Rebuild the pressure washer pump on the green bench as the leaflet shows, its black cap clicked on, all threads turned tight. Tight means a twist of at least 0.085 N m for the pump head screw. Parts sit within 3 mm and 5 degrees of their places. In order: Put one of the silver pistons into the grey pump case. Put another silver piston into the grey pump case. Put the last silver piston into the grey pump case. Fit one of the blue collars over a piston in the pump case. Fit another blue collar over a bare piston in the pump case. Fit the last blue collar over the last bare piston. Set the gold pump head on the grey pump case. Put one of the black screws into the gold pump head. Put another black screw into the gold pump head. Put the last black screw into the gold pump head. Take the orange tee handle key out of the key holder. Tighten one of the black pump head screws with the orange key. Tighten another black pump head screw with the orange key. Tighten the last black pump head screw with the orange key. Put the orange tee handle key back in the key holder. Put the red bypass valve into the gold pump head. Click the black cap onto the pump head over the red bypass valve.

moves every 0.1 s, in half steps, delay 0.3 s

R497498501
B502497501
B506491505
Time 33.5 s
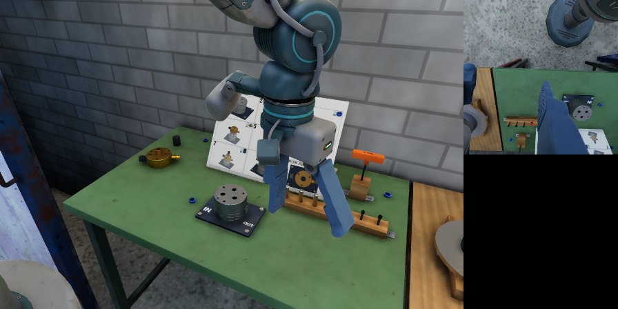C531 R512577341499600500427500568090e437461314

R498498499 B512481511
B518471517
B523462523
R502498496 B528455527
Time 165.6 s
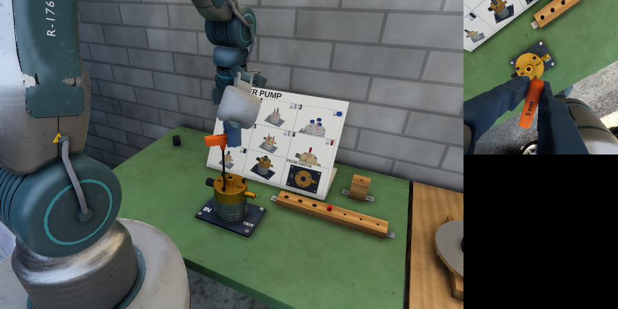C531 R495585407500600500523500403018e452458348

R499504497499502502500
R498502495500512500500
R496502490500530500500
R492500484500556500500
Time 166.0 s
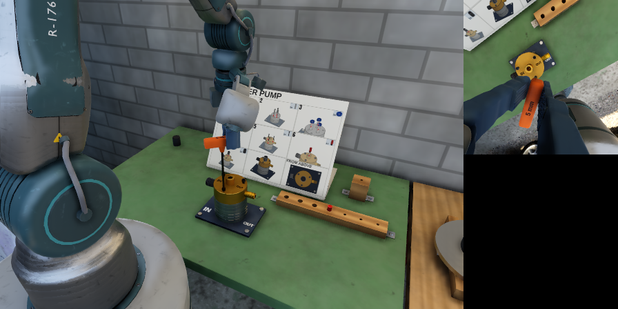C531 R494586407500600500523500403018e452458349

R488500478499586502500
R482500475499608502500
R477500477499616502500
R472500484498616504500
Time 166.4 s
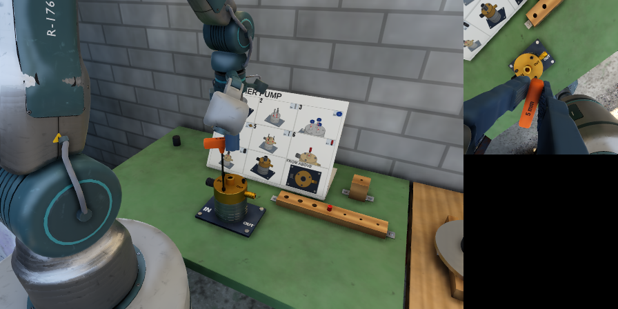C531 R494587405501600500503500400018e451458348

R470500489500616504500
R469500496500616504500
R470500500502616505500
R471500507502616505500
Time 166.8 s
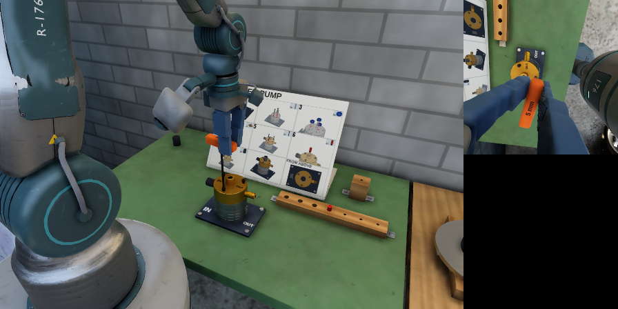C531 R490587401502600500432501427018e449457345

R473500513502616505500
R475500518502616505500
R481500520505618504500
R485500524506618502500
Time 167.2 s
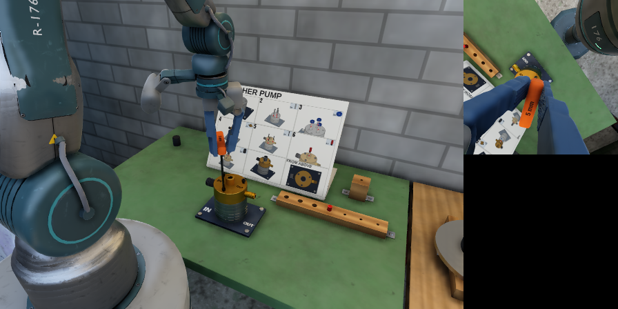C531 R485587401502600499400502500018e447456344

R491500527506616502500
R497500527506616502500
R504500528506616502500
R509500525504618500500
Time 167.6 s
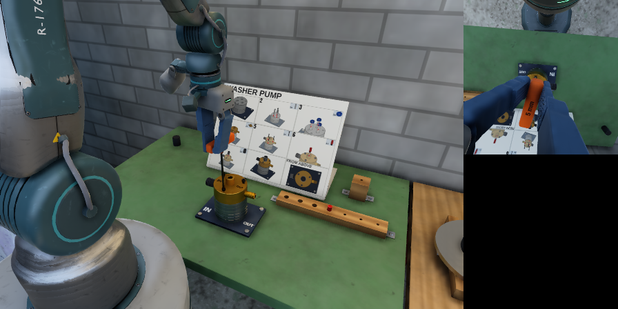C531 R481587405501600498431502573018e447457346

R514500523504618500500
R518500518504618500500
R522500514503616499500
R526500511503616499500
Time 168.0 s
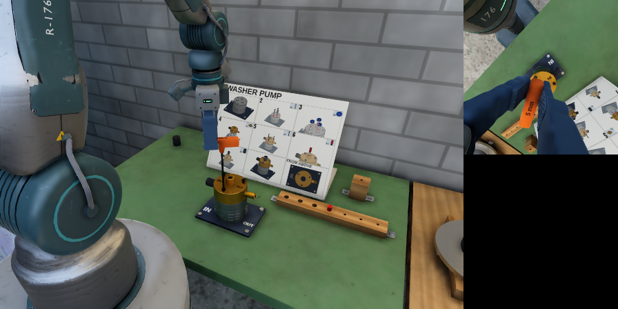C531 R482587411500600498506502600018e448458350

R528500505501616498500
R527500498501618498500
R527500492501618498500
R522500488501606498500
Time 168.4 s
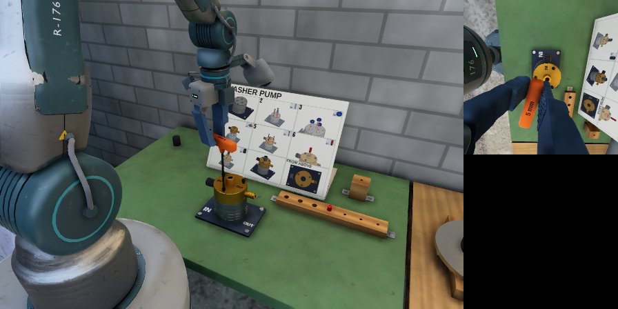C531 R486587414499600499576501565018e451459353

R515500489499586497500
R508496492498556499500
R502488494498524499500
R498484499500496500500
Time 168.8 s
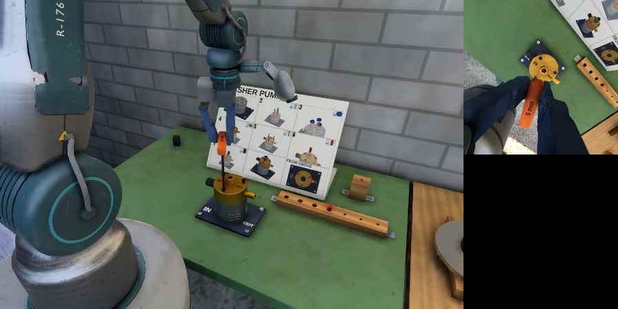C531 R491587413499600501600501490018e453459353

R493484501500476500500
R487490505500448500500
R481494509500416500500
R475498507500392500500
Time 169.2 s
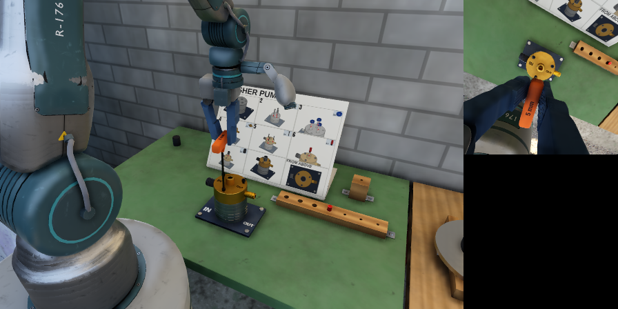C531 R492586413500600500595500468018e452459352

R471498501501384498500
R472498495503382499500
R472498490502382501500
R476498485500382500500
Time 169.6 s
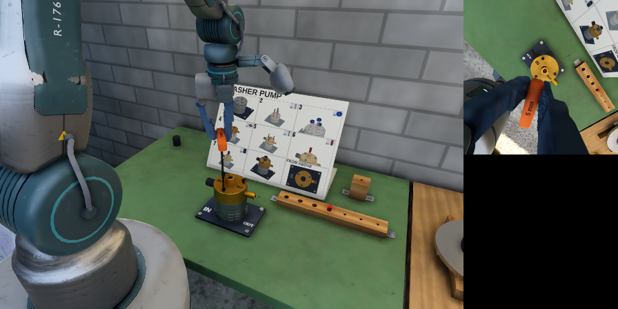C531 R489585414500600499598500520018e451458352

R477498482500382500500
R482498475500382500500
R487498473500384500500
R493498471498384499500
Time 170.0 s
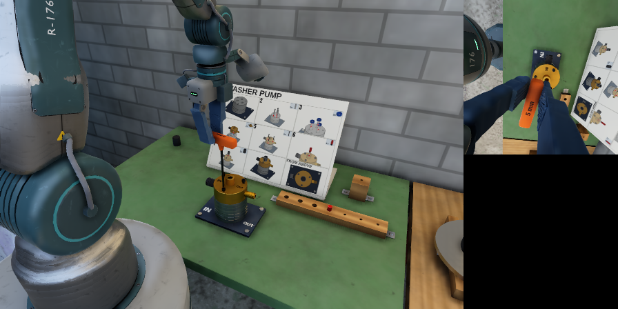C531 R483585413500600500552500585018e448458349

R499498471498382499500
R503498471497382501500
R510496472499382502500
R515498474498382499500
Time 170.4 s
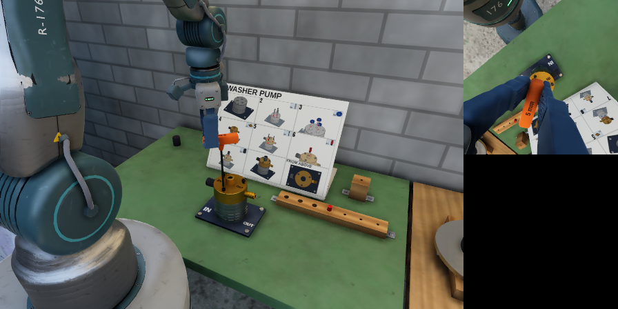C531 R481585408501600501473500596018e446457345

R520498478498382499500
R522498483498382499500
R524498489500382500500
R526498494500382500500
